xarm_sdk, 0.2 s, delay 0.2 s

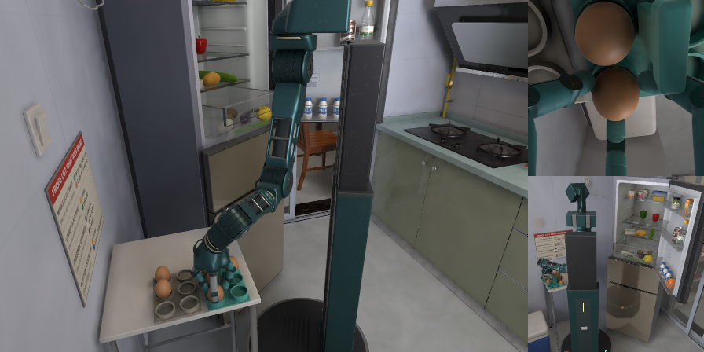R 258 362 864, 0 0 -100, -97 23 0, 43, tips 0 -29 153, 25 15 153, -26 15 153. Base. Camera 16 1031 1529, 14 -90 -42, -99 -14 -2
arm.set_servo_cartesian([258.2, 362.0, 863.7, -179.9, 0.1, -103.1])
arm.set_gripper_position(246)
arm.move_thumb(0.0, -29.3, 152.9)
arm.move_index(25.5, 14.7, 152.6)
arm.move_middle(-26.2, 15.1, 152.9)
base.move(0.0, 0.0, 0.0)

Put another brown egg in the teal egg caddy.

arm.set_servo_cartesian([276.0, 366.5, 915.4, -180.5, 2.5, -106.7])
arm.set_gripper_position(301)
arm.move_thumb(0.0, -35.5, 152.9)
arm.move_index(29.6, 17.2, 152.5)
arm.move_middle(-30.3, 17.6, 152.8)
